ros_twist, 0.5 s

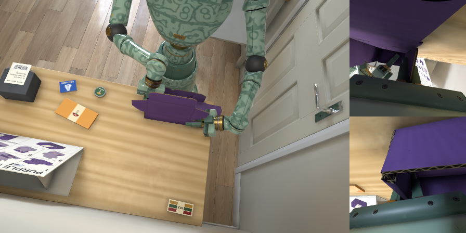R 529 -63 29, 53 -6 -84, -11 99 -13, 15. L 552 136 33, 8 -91 -42, 100 8 1, 3. Base. Camera 933 38 948, -40 3 -92, -21 97 13

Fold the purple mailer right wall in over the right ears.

right_twist: {linear: {x: 0.000, y: 0.001, z: 0.001}, angular: {x: 0.00, y: 0.00, z: 0.00}}
right_gripper: {position: 0.013}
left_twist: {linear: {x: 0.000, y: 0.000, z: 0.000}, angular: {x: 0.00, y: 0.00, z: 0.00}}
left_gripper: {position: 0.000}
cmd_vel: {linear: {x: 0.000, y: 0.000}, angular: {z: 0.000}}
